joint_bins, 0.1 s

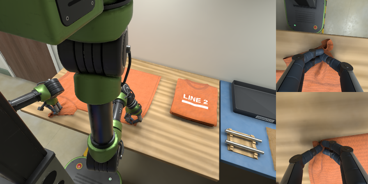R joints -14 -17 106 -39 -98 -79, 342 -225 15, 0 0 -100, -1 100 0, 0, tips 0 -7 142, 12 7 144, -12 7 144. L joints -21 -32 115 -37 -99 -69, 238 229 15, 0 0 -100, -1 100 0, 0, tips 0 3 141, 12 -4 143, -12 -6 143. Torso joints 710. Base. Camera -186 -394 843, 67 19 -72, 33 -94 6

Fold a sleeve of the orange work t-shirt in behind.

129 129 129 128 127 126 0 128 128 128 128 128 128 128 128 128 130 130 130 127 126 124 0 128 128 128 128 128 128 128 128 128 128 128 128 128
